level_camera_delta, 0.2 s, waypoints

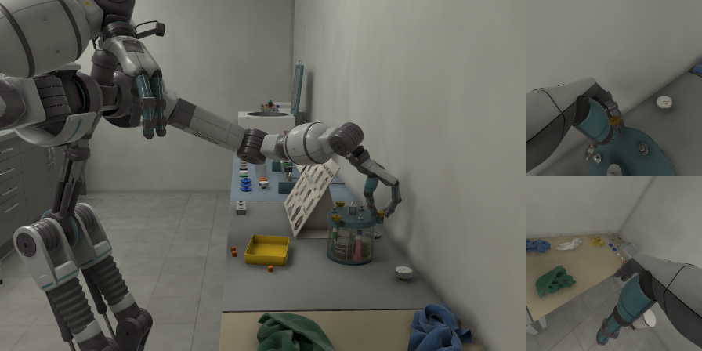R -231 118 902, 0 100 1, 51 1 -86, 119, tips 21 -14 152, 30 130 154, 6 130 155. L 376 450 1388, 0 100 1, -100 0 3, 18, tips 23 -39 153, 33 -77 154, 9 -78 154. Base. Camera 1417, 0 24 97, 100 -1 0

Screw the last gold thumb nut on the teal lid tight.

R501500500500500500500t500500500i500500500m500500500 L501500502498545500485t498489497i500503500m500505499 B500500500
